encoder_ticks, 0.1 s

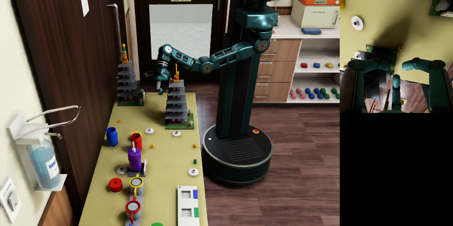R joints 91 65 59 38 -96 142, 152 -598 861, 13 2 -99, -79 61 -9, 29, tips 0 -23 136, 20 11 136, -20 11 136. Torso joints 445. Base. Camera 1679 -915 1808, -80 19 -57, 23 97 -1
3089,2787,2720,2486,959,3660,29,0,-23,136,20,11,136,-20,11,136,445,0,0,2048

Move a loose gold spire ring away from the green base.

3095,2750,2669,2485,1017,3605,29,0,-23,136,20,12,136,-20,12,136,445,0,0,2048
